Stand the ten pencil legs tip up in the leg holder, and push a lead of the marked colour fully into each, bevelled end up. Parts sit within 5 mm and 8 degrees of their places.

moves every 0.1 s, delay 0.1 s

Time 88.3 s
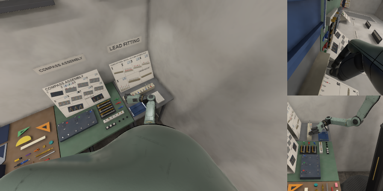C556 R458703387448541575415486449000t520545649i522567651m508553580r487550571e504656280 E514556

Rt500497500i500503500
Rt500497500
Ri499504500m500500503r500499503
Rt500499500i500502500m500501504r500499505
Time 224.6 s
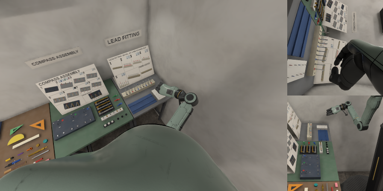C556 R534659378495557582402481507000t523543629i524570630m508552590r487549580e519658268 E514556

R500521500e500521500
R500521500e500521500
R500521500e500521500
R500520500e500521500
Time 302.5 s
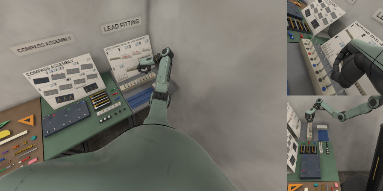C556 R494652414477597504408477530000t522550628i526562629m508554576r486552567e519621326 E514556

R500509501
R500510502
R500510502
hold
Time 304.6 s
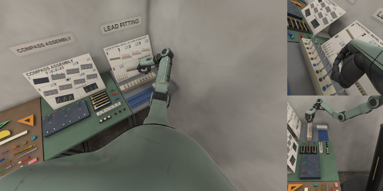C556 R494653414477597504408477530000t522550628i526562629m508554576r486552567e518621326 E514556

hold
R499515501
hold
R500515501
R501515502
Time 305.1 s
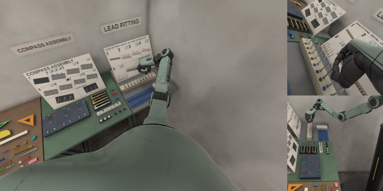C556 R494653414477597504408477530000t522550628i526562629m508554576r486552567e519621326 E514556

R501515502
R501515502
R502515502
hold
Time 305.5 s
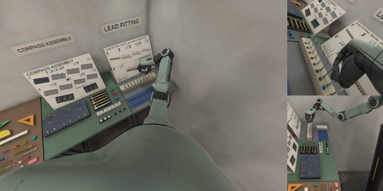C556 R495653415477597504408477530000t522550628i526562629m508554576r486552567e519621326 E514556

hold
hold
R499513501
R499510501
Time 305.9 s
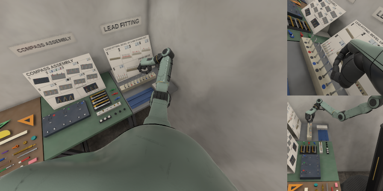C556 R495653415477597504408477530000t522550628i526562629m508554576r486552567e519620326 E514556

R500510501i504480486
R500510501
R500510501
R501510502
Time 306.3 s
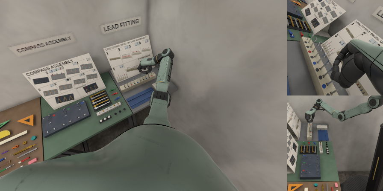C556 R495654415477597504408477530000t522550628i526562629m508554576r486552567e519620326 E514556

hold
hold
hold
R498507500
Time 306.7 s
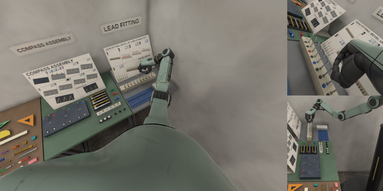C556 R496654415477597504408477530000t522550628i526562629m508554576r486552567e519620326 E514556

R496506499
R494505498
R493504497
hold
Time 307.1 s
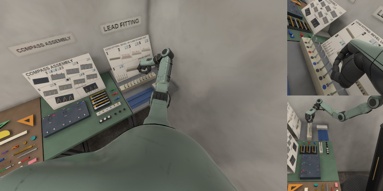C556 R494654414477597504408477530000t522550628i526562629m508554576r486552567e519621325 E514556

R496505499
R496506500
R496508500
R497510500
R497511500
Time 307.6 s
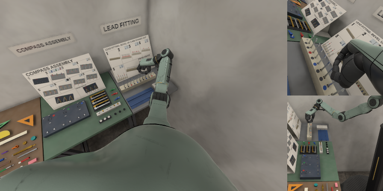C556 R494654414477597504408477530000t522550628i526562629m508554576r486552567e518622325 E514556

R497512500
hold
R497512500
hold
R498513501
R499513501
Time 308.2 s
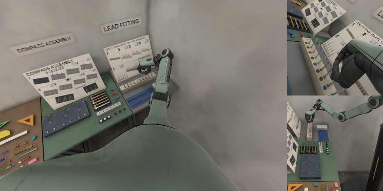C556 R494654414477597504408477530000t522550628i526562629m508554576r486552567e518622325 E514556

R500513502
R500513502
R501513502
R501513503
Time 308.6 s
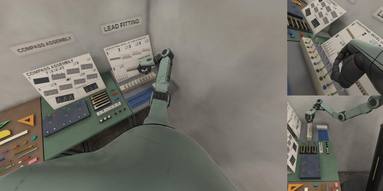C556 R495654414477597504408477530000t522550628i526562629m508554576r486552567e519621326 E514556

hold
hold
hold
R500506501t504519489i504482489m500501499
R500499500t503515492i503486492
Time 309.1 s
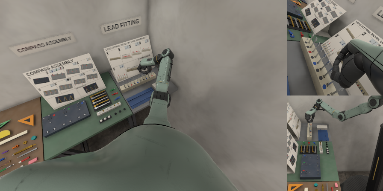C556 R495654415477597504408477530000t522550628i526562629m508554576r486552567e519621326 E514556

R502489496500500500500t502512494i502489495
R507481490503500500500t502511494i502490495
R515486487509500498500t502507496i501494497m500499503r500499502
R521499485515500497500t501500498i500502499m500496507r500499506
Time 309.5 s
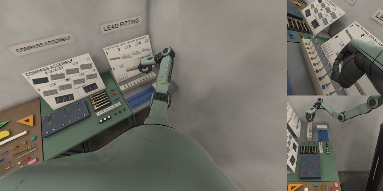C556 R497650411477597506407477530000t521550629i525562630m508555575r486552567e520623323 E514556

R527510484521500496500t501494500i499507500m500499509r500496509
R532515482526500495500m500500510r500497508
R534516480528500495500i499504501m500501507r500499506
R535517479529500494500m500499504
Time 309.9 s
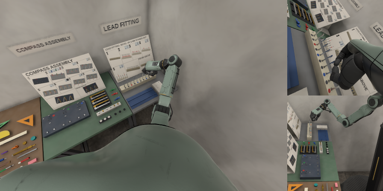C556 R508652406484592535406474523000t522545628i525568630m508552585r486548576e522637308 E514556

R536518480529500494500m500500502
R536519480529500494500
R535518481528500494500
R532518483527500494500
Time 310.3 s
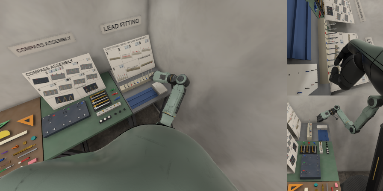C556 R524658399491569572404475511000t522543629i524569631m508552589r486548579e522651286 E514556

R529519485525500495500
R524522487523500496500
R517523491520500496500
R508520495514501497500
